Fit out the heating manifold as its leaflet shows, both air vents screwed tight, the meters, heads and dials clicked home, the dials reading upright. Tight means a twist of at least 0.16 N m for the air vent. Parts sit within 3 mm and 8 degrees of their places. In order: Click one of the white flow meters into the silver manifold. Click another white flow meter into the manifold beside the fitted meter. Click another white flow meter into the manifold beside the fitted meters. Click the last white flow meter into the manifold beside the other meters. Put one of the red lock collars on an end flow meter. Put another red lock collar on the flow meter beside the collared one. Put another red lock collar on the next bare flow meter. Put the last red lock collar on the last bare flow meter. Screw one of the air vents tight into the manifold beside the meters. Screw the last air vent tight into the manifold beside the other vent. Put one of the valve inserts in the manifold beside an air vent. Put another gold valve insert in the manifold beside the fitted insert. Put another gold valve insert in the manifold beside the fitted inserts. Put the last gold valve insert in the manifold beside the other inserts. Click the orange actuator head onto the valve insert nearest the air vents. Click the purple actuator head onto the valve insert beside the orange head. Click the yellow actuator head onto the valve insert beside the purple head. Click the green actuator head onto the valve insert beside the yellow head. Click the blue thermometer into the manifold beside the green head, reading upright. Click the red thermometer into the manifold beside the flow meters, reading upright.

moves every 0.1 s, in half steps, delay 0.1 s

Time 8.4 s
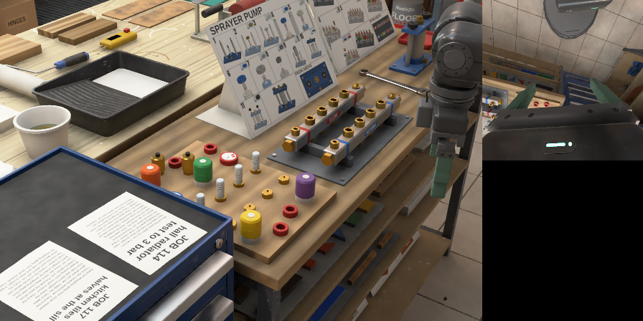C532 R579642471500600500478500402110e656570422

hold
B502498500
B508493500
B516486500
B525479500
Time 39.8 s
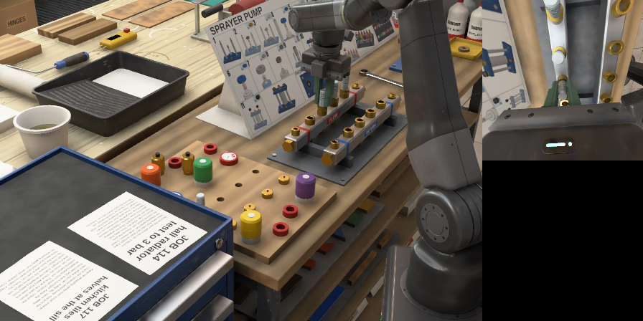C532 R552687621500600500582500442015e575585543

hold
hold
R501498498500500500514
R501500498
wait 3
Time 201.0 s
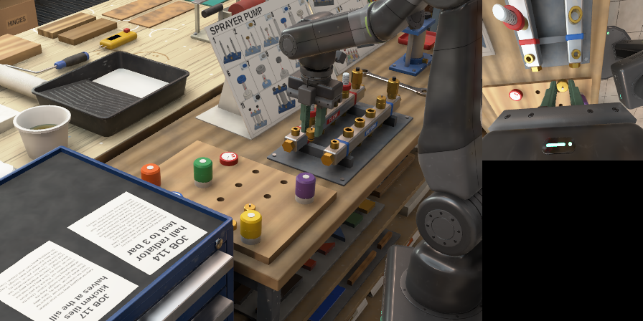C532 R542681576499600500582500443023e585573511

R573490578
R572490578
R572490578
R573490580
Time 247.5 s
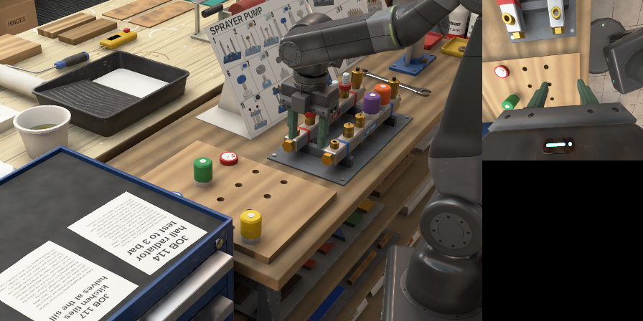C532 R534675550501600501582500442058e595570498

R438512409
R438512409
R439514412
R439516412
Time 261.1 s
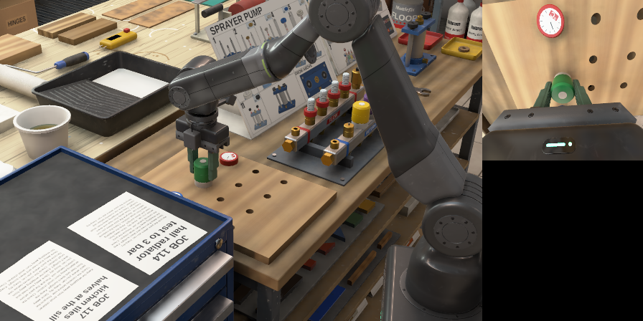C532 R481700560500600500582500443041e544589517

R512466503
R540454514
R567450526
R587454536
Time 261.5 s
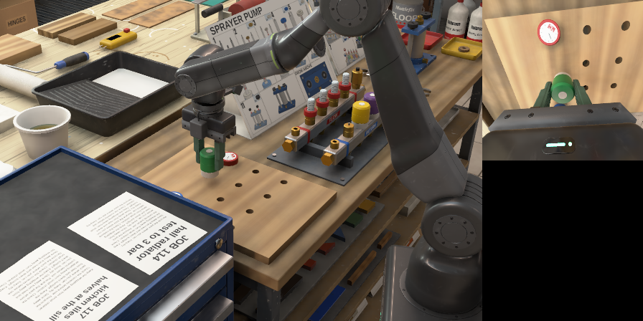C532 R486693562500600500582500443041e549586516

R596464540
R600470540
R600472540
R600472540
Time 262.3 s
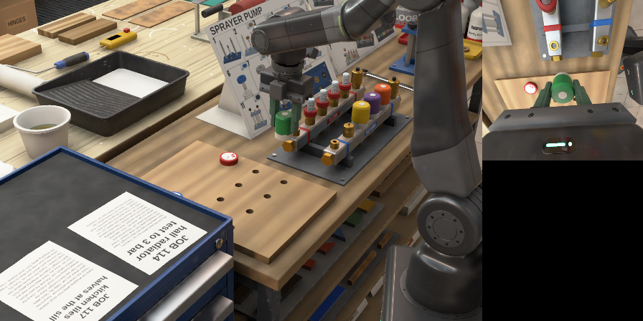C532 R528680579499600500582500443041e576575515

R600472542
R602472541
R600474540
R592484539
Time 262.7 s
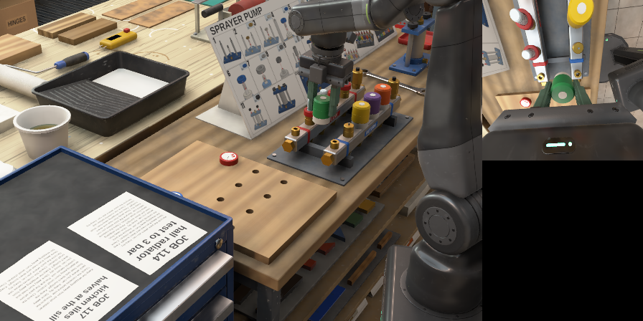C532 R547675587499600500582501443041e585573514

R579498533
R550516521
R522528509
R506524502
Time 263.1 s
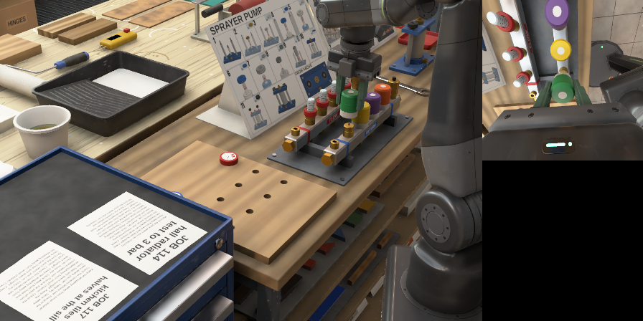C532 R564675594500600500582500443041e589573515

R500512500
R501504498
hold
hold
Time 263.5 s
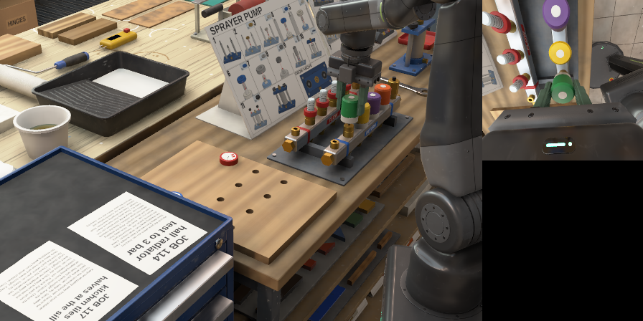C532 R564678594500600500582500443041e588573517

hold
R499506497
R499512497
R501516498
R501518498
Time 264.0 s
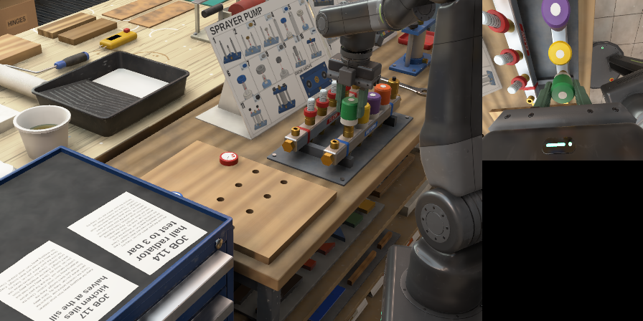C532 R564680594500600500582500443041e588574518

R501526498
R499534497
R499532497
R499524497
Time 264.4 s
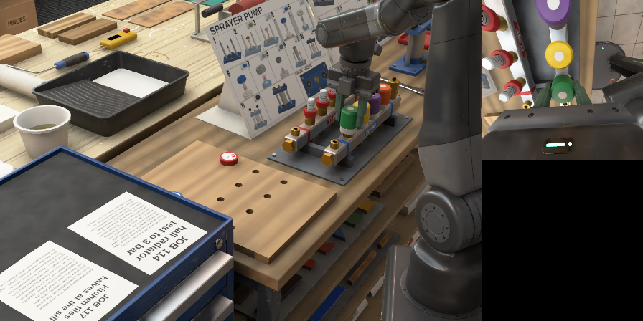C532 R564686594500600500582500443041e586574521

R498522499
R498524499
R498522499
hold
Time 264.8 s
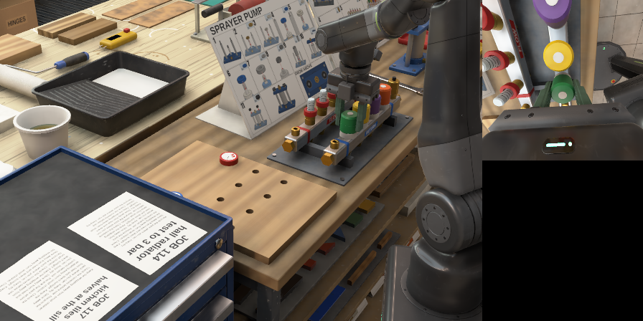C532 R564688594500600500582500443041e585575522

hold
R498506499
R498498499
R499496497
hold
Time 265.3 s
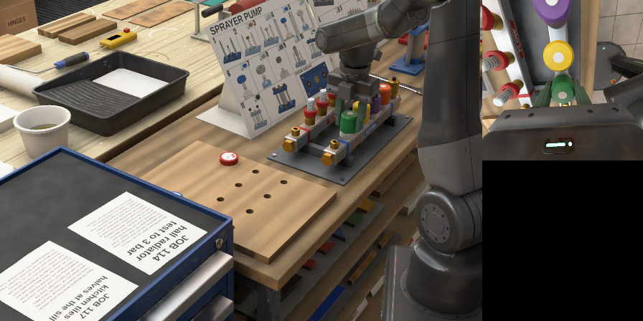C532 R564688594500600500582500443041e585575522

hold
R498498499500500500514
R498500499
hold
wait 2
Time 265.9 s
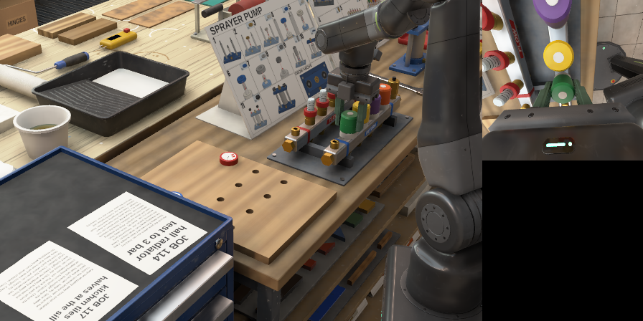C532 R564688594500600500582500443053e585575522

R501500498
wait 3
R499490497
R499476497
R501450498500500500505
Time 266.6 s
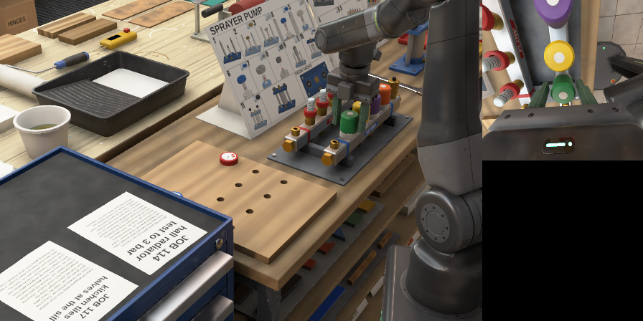C532 R564688594500600500582500443055e585575522

R499424497
R479420487500502500500
R448438469500504500500
R421464456500506500500
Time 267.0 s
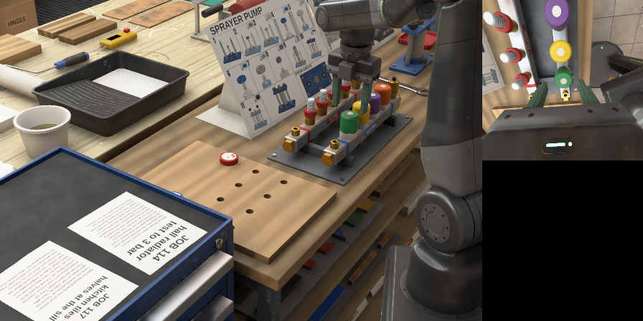C532 R563674593500600500582500442060e589573515

R409490449500508500500
R405504447499508502500
R406512445499508502500
R405512447499510502500
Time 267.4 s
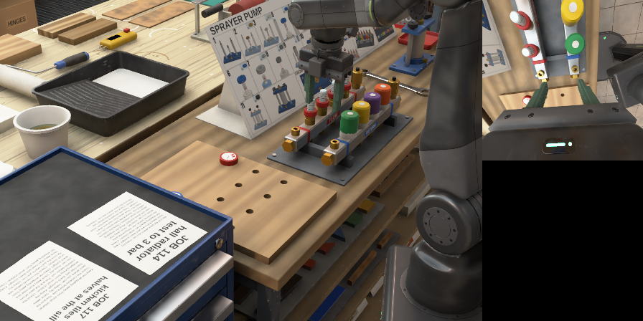C532 R547670585500600500579500439060e586572511

R403512446499510502500
R403512446500510500500
R406514445500512500500
R405514447499512502500
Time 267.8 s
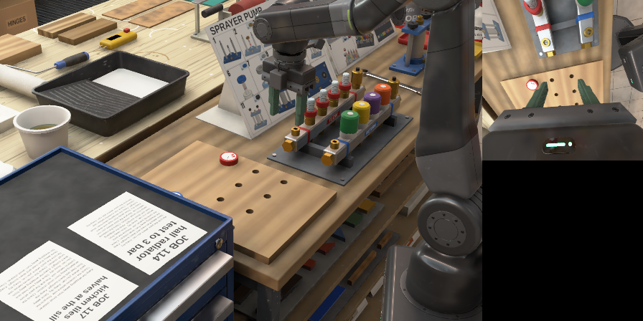C532 R524673572500600500574500432060e579574510

R405512447499512502500
R405512447499512502500
R405514447499510502500
R405512447499510502500
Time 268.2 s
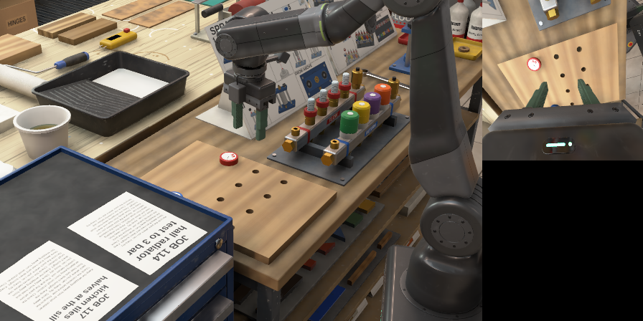C532 R503675561500600500567500426060e569576510

R405512447499510502500
R406512445499510502500
R408514446499508502500
R414520451500508500500
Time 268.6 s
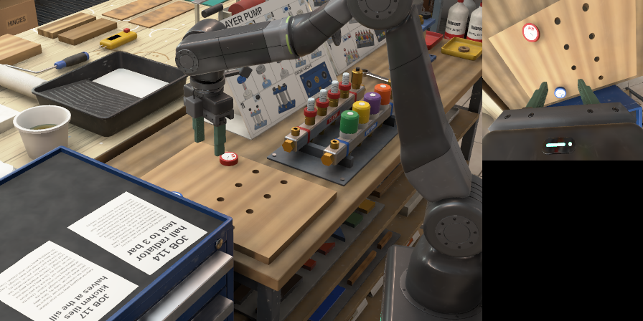C532 R482678550500600500562500421060e556581509

R426528458500508500500
R448534469
R476534485499502502500
R493526495
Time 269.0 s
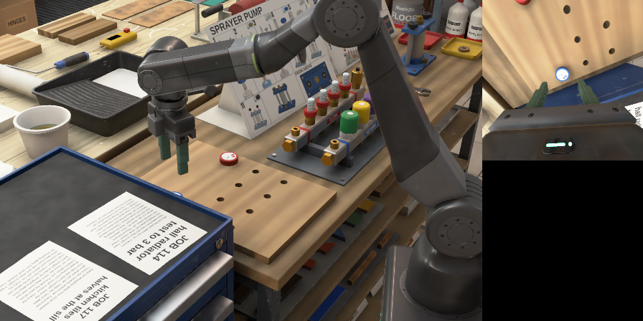C532 R467683542501600500558500418060e543588507

R500516500
R502508501
hold
R503500499
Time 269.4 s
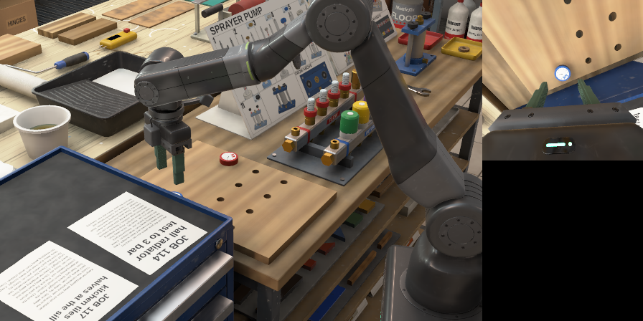C532 R465688541500600500557500418060e541589508

hold
hold
R502504501
R502516501
R503534499
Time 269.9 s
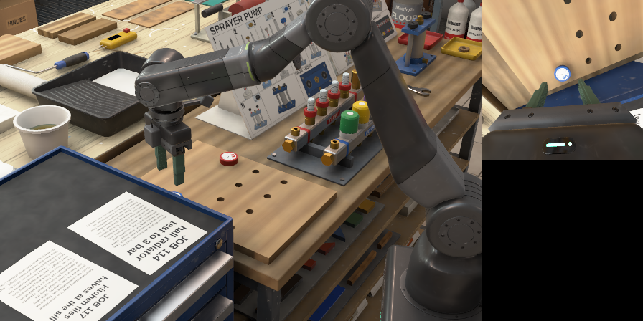C532 R465689541500600500557500418060e541589508

R503550499
R503556499
R502552501
R503538499
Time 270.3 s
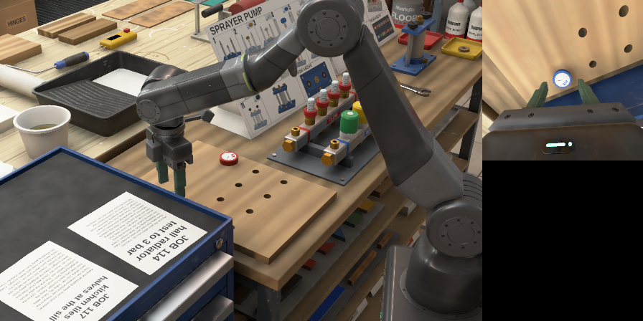C532 R465697541500600500557500418060e537592509

R503522499
R503508499499500502475
hold
hold
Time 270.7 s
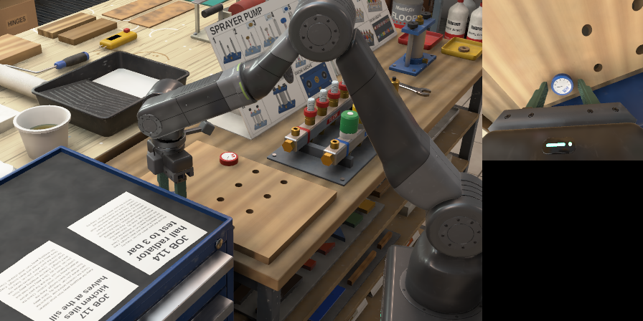C532 R465705541500600500557500418060e535594509

hold
hold
hold
hold
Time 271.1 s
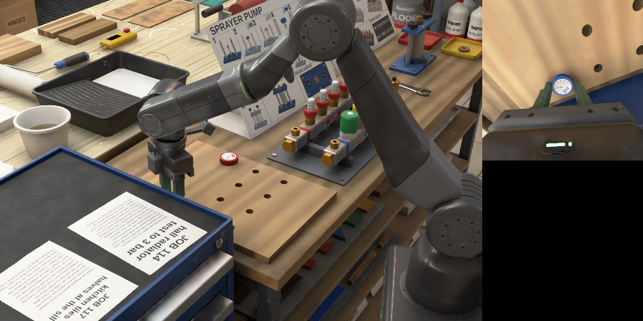C532 R465705541500600500557500418042e535594509

hold
R502484501500500500490
R504468502
R519452506500494500500
R538444514500488500500
R565448527500480500500
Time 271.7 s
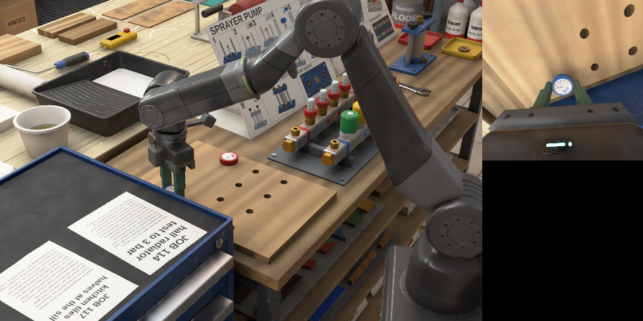C532 R467699542500600500559500419042e538591509

R588460539500472500500
R599470544501466498500
R601476544501462498500
R601480544501460498500
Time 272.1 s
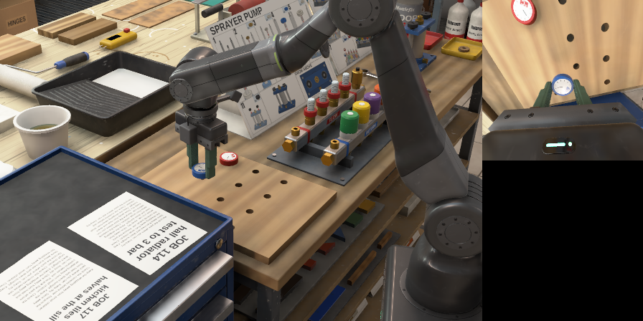C532 R483690549500600499573500432042e552583510

R601480543500458500500
R601478543502456501500
R603478543503454499500
R601478543501454498500
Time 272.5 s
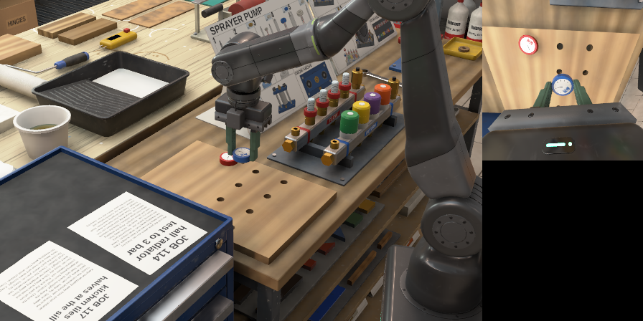C532 R505686558499600500591501458042e567577511

R601478544501454498500
R601478544501456498500
R601478543501458498500
R601480543500462500500
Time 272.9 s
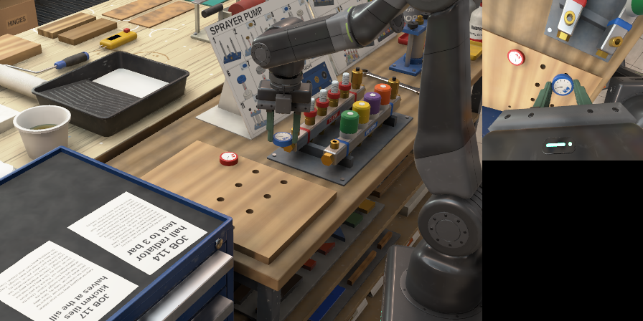C532 R524682567499600500599501487041e580573510

R599482544500464500500
R591492540501468498500
R579504535501474498500
R550518521501484498500
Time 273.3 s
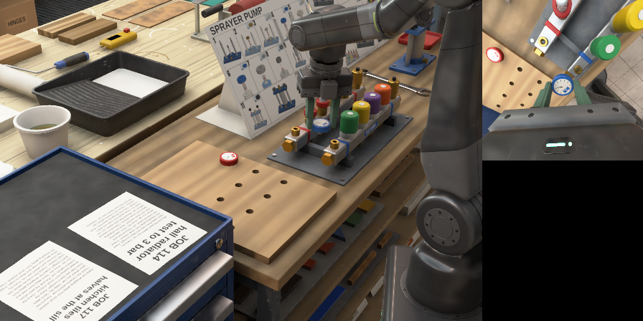C532 R548678577499600499598501518042e588572508

R522528509501492498500
R506524502
R500514500
R498506499502500501500
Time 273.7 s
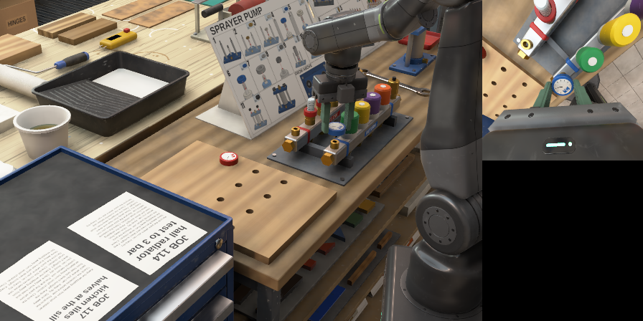C532 R555683580500600499597500526042e588572511

hold
R501498498
hold
hold
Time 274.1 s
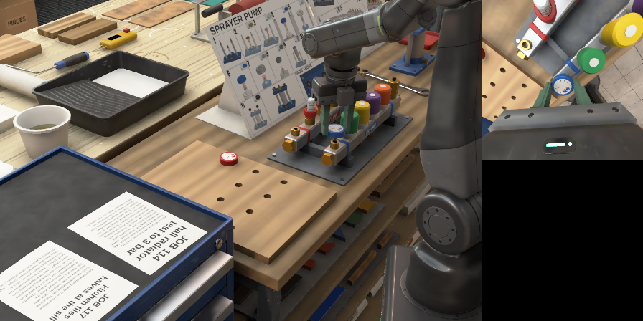C532 R554684580500600500597500526041e588572511

hold
R501506498
R501512498
R500514500
R500514500
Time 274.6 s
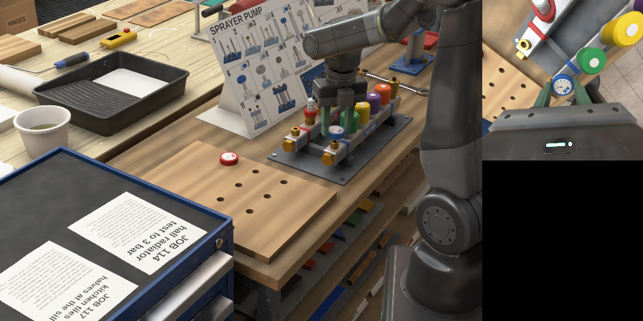C532 R555685580500600500597500526041e587573512

R501518498
R500524500
R500524500
R498524499
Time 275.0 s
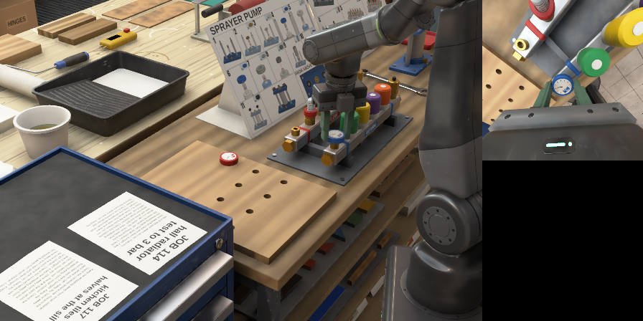C532 R555688580500600500597500526041e586573513

R498520499
hold
hold
R498508499
R498498499
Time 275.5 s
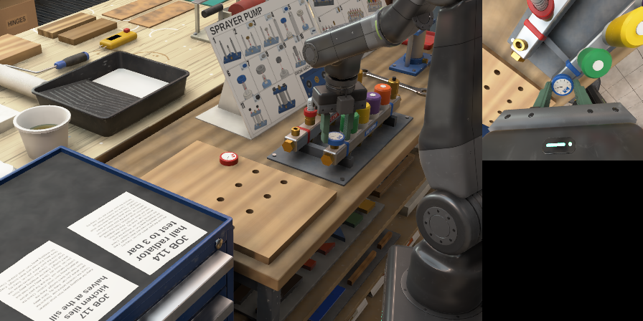C532 R555689580500600500597500526042e586573514

R498496499
hold
hold
R498498499500500500515
R498500499
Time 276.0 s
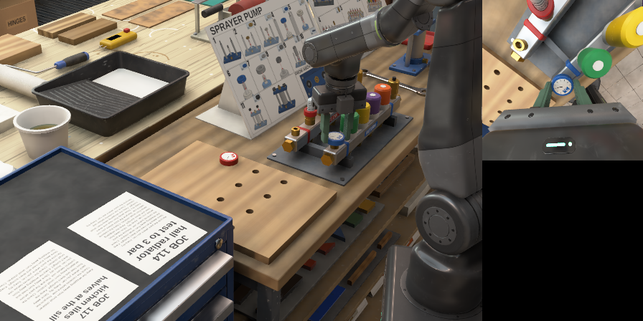C532 R555689580500600500597500526042e586573514

R498502499
hold
R501500498
hold
